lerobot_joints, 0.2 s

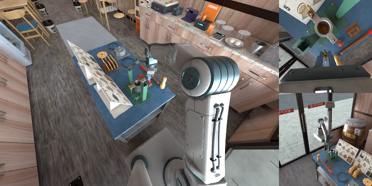R joints -60 41 13 79 -9 62 -70, 282 552 992, -1 -1 -100, 59 81 -1, 16. Torso joints 537. Base. Head 56 59. Camera -38 207 1533, 29 43 -85, 83 -56 0
{"j1.pos": -60.1, "j2.pos": 40.7, "j3.pos": 12.5, "j4.pos": 79.2, "j5.pos": -8.8, "j6.pos": 61.8, "j7.pos": -70.2, "grip.pos": 14, "t1.pos": 536.9, "forward.pos": 0.0, "left.pos": 0.0, "turn_left.pos": 0.0, "pan.pos": 55.8, "tilt.pos": 58.6}

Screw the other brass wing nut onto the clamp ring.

{"j1.pos": -59.9, "j2.pos": 44.1, "j3.pos": 16.2, "j4.pos": 71.9, "j5.pos": -11.6, "j6.pos": 65.8, "j7.pos": -82.1, "grip.pos": 0, "t1.pos": 536.9, "forward.pos": 0.1, "left.pos": 0.0, "turn_left.pos": 0.0, "pan.pos": 55.7, "tilt.pos": 58.6}
